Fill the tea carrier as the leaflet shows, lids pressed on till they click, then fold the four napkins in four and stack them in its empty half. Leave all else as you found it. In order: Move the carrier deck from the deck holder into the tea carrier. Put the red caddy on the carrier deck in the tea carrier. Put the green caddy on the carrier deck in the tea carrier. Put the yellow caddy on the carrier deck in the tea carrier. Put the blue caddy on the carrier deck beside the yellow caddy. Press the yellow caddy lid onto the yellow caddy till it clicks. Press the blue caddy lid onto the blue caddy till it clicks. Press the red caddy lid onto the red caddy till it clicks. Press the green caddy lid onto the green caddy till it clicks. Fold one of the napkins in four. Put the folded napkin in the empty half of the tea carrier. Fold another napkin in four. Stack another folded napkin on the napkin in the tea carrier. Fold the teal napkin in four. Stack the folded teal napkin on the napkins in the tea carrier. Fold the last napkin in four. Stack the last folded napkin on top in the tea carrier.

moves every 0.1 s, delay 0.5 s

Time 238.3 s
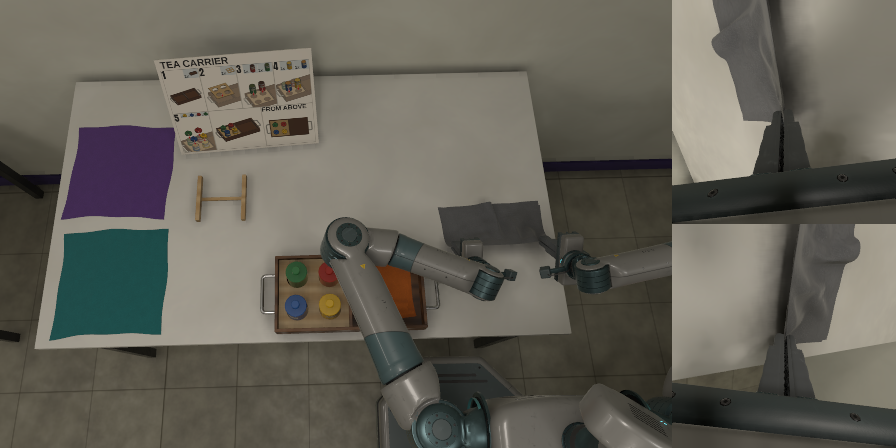C571 R652848352497581558496442581002e735772320 L589848349497581558504558419002e510780330

hold
hold
R500498501500500500510 L499498501500500500510
R500497502500500500518 L499497502500500501518
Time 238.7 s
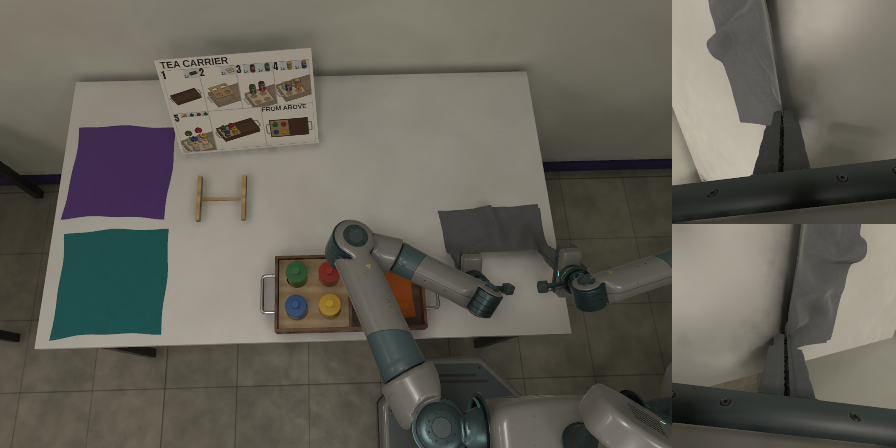C571 R651851349497577564496436577002e734779321 L589851345498577564504564423002e513785331

R500495504 L500496504
R499496503500500500511 L500497503500500500510
R499495505 L500495505
R499497503 L500497503
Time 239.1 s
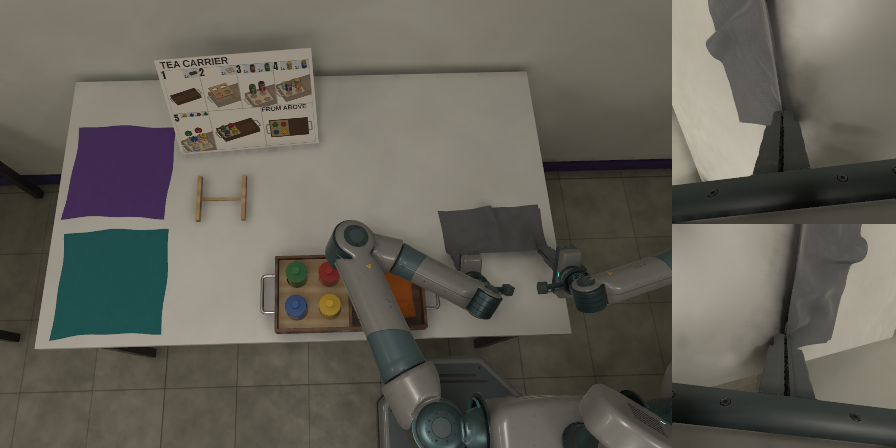C571 R651852348497577564496436577002e734779321 L589851345497577564504564423006e513786330

hold
hold
hold
R500498499
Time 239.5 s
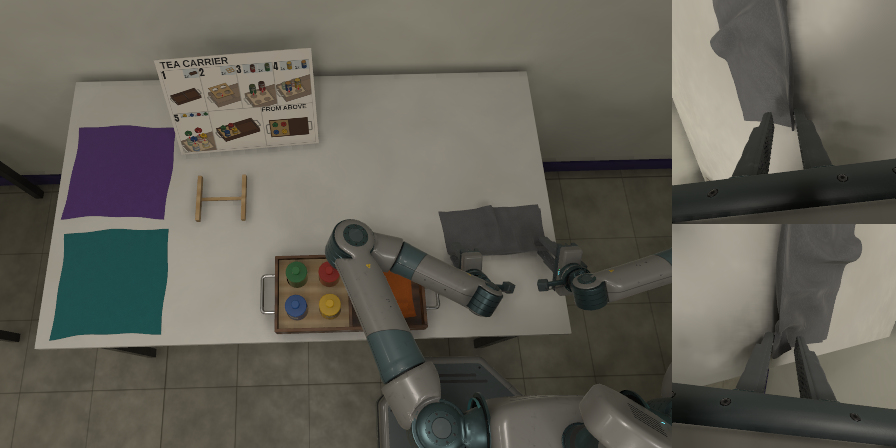C571 R651850350497576564496436576030e734778321 L589850347497576565503565424029e513784331

hold
hold
hold
R500497493497500500500 L500497493497500500500
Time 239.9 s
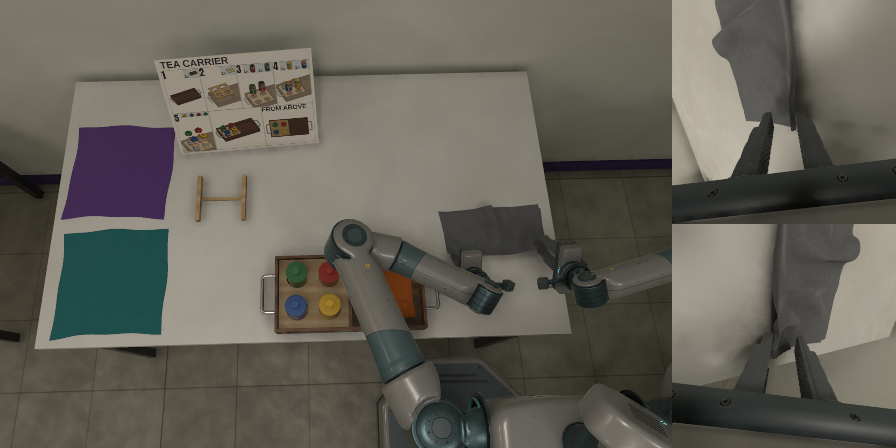C571 R651850351497577564496436576030e734777321 L589850348497577564504564424029e512784330

R500496487494500500500 L500495487494500500500
R500493482491500500500 L500493482492500500500
R500492479490500499500 L500491480490500500500
R501486479487500499500e502475500 L501487479487499499500e496481501
R501481479484500499500 L501481479483499499500e493476499
R501475479481500499500 L501475478481500499500e490471498
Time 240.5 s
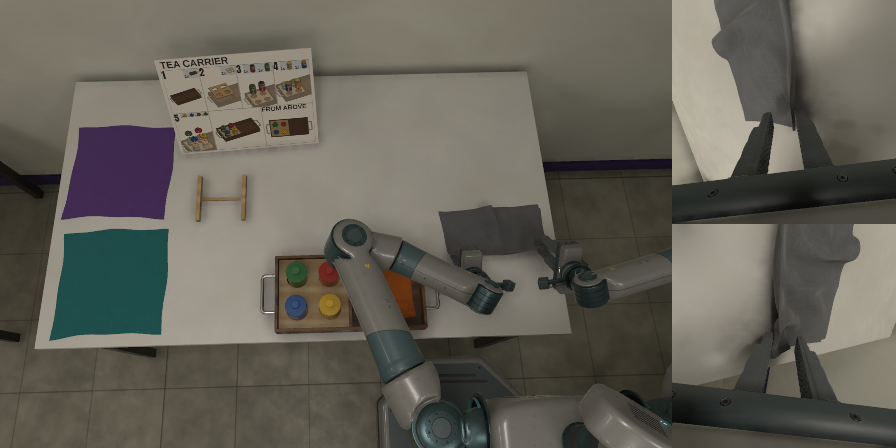C571 R652849350497578563496437577030e735777320 L589849347497578563504563423029e512784330

R501471478479501499500 L501471478480500499500
R501471479480500499500 L501471480480500499500
R500473482482500499500 L501473482482500499500
R499481487487500499500 L501481487487500499500
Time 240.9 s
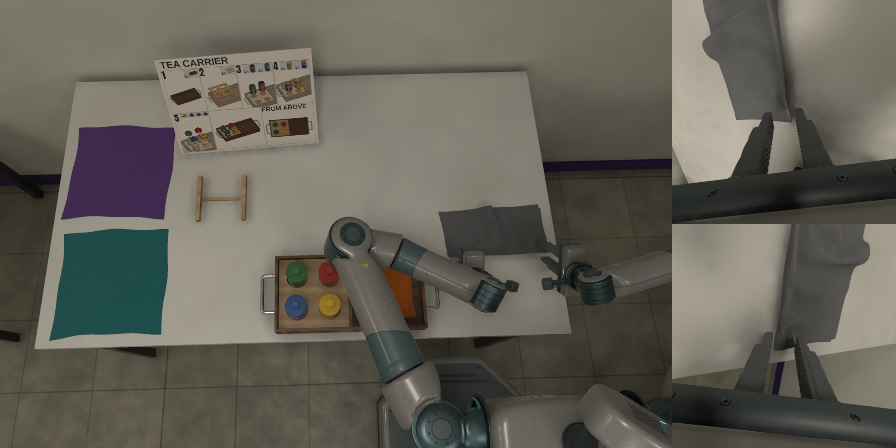C571 R652846344497585553496447584030e735772320 L589846341497584553504554416029e511780331

hold
hold
R500498498
hold
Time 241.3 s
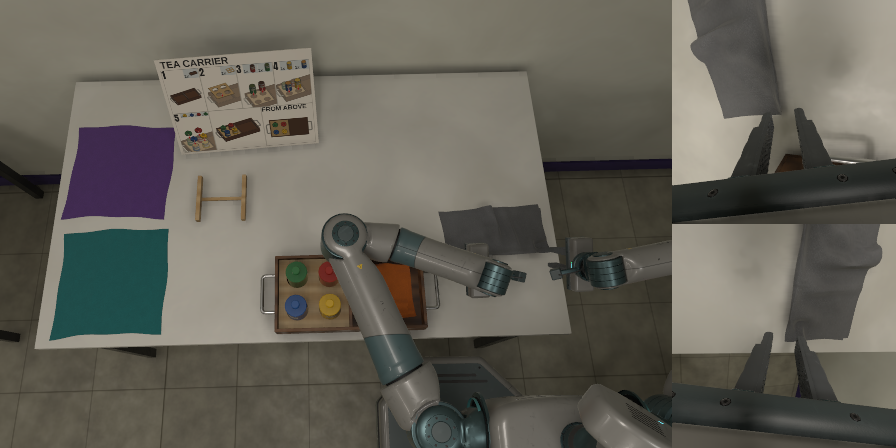C571 R652838338498594534496466594030e737761319 L589838334498594534504534406029e509771330

hold
L503499504499494499503
L506498509498488498506
L509497514497483497500
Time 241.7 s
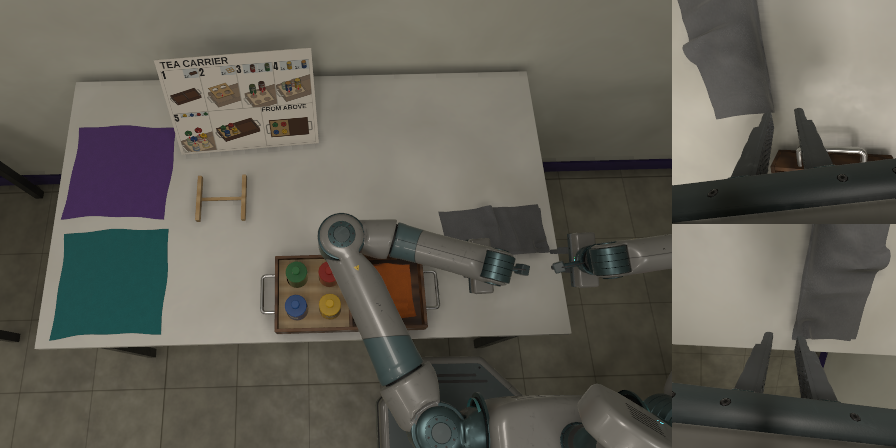C571 R652834335499597526495474597030e737757318 L590834332499597526505526403029e507768329

L511497516496480496503
L511497517495479496500
L512496517495478496503
L512496517496478496500
L512497517496478496500
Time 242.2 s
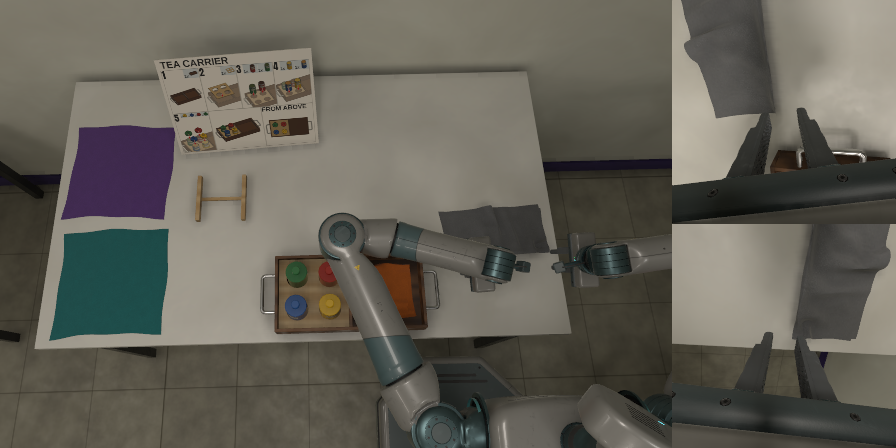C571 R652834335499597526495474597030e737756318 L590834333498597525510525404035e508768329

L512498517496478496500
L513498517496478496505
L513498516496478496500
L513499516497478497500
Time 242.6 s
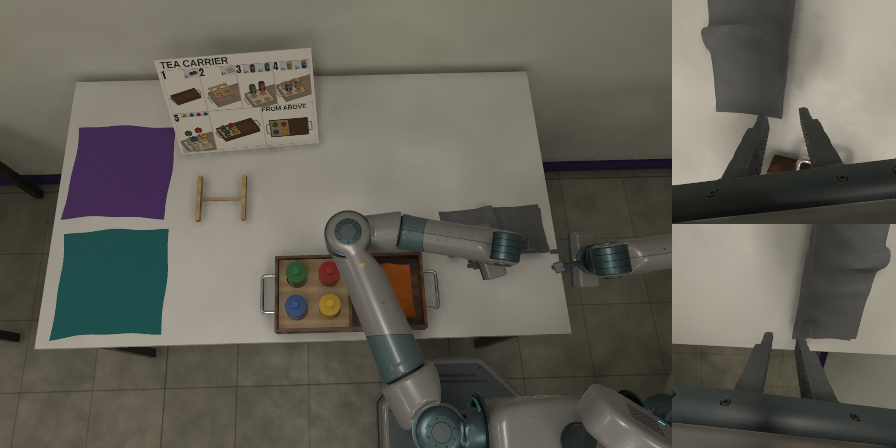C571 R652834335499597526495474597030e737756318 L594833339497598519532519407041e512768331

L513500515497478497500
L514501514497478497500
L514502513497478497500
L514504513498478498503
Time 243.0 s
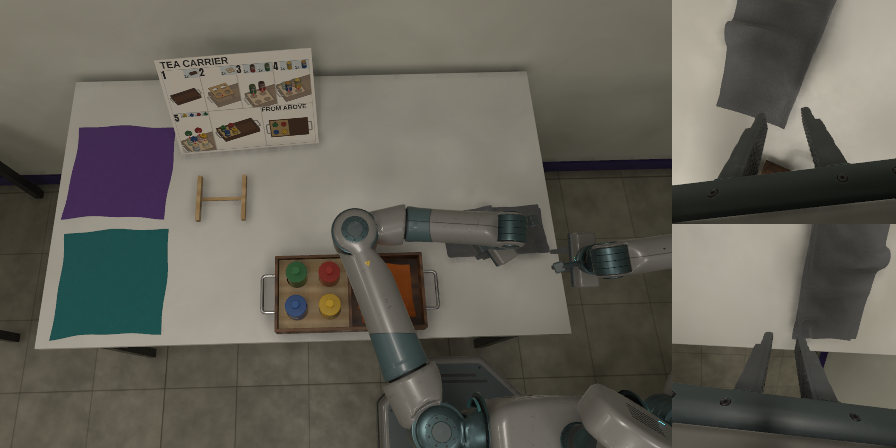C571 R652834335499597526495474597030e737756318 L598833345497599513555513417046e516769333

L515505512498478498500
L515505512498478498500e516504505
L515506511498478498500e517503505
L515507510499478498500
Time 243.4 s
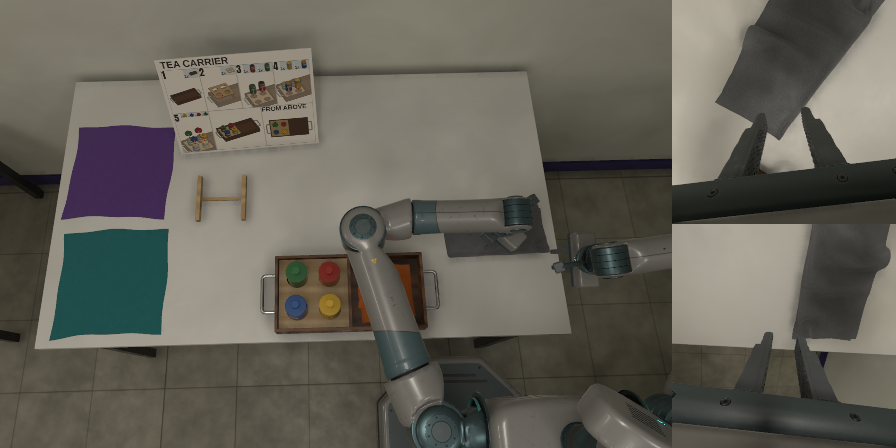C571 R652834335499597526495474597030e737756318 L603833350498600508574507433046e520771334

L515508510499478499500
L516508509499478499500
L516509510498477499500
L516511509498478499500
